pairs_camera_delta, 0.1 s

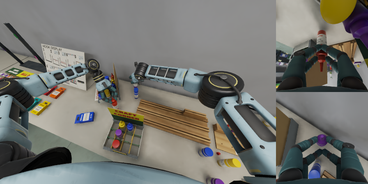R -14 -90 683, -16 7 99, 96 -21 17, 16, tips 18 -16 130, 19 16 131, -19 6 127, -19 -5 127. L -162 47 577, 40 84 37, 73 -54 43, 0, tips 18 5 131, 19 -8 131, -19 -18 131, -19 16 131. Base. Camera 597, 0 -62 -78

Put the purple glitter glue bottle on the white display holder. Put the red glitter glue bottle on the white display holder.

R: position x=+6 y=-15 z=-23 rotation rx=-0.1 ry=-2.0 rz=-2.6 grip=-15 thumb thumb_x=+0 thumb_y=+13 thumb_z=-5 index index_x=+0 index_y=-20 index_z=-8 middle middle_x=+0 middle_y=-8 middle_z=-4 ring ring_x=+0 ring_y=+7 ring_z=-4 | L: position x=-10 y=-7 z=-5 rotation rx=+0.7 ry=-4.8 rz=-2.4 grip=+1 thumb thumb_x=+0 thumb_y=-3 thumb_z=-1 index index_x=+0 index_y=+3 index_z=-2 middle middle_x=+0 middle_y=+5 middle_z=-2 ring ring_x=+0 ring_y=-5 ring_z=-1 | base forward=+0 left=+0 turn_left=+0.0
